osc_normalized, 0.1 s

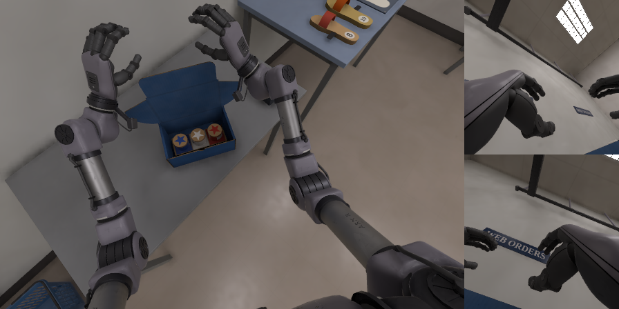R 689 -84 398, 70 72 0, 4 -4 100, 56, tips 15 11 124, 24 82 125, 5 83 125, -14 83 122, -36 83 109. L 690 86 404, 71 -70 -2, -6 -4 -100, 56, tips 15 -11 124, 24 -82 125, 5 -82 125, -14 -83 122, -36 -83 109. Base. Camera 213 -18 758, 34 -11 -93, -31 -95 0

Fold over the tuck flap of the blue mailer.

[0.000, 0.000, 0.000, 0.000, 0.000, 0.000, -0.18, 0.000, 0.000, 0.000, 0.000, 0.000, 0.000, 0.000, 0.000, 0.000, 0.000, 0.000, 0.000, 0.000, 0.000, 0.000, 0.000, -0.008, -0.006, 0.001, -0.007, -0.006, -0.17, 0.000, 0.000, 0.000, 0.000, 0.000, 0.000, 0.000, 0.000, 0.000, 0.000, 0.000, 0.000, 0.000, 0.000, 0.000, 0.000, 0.000, 0.000]
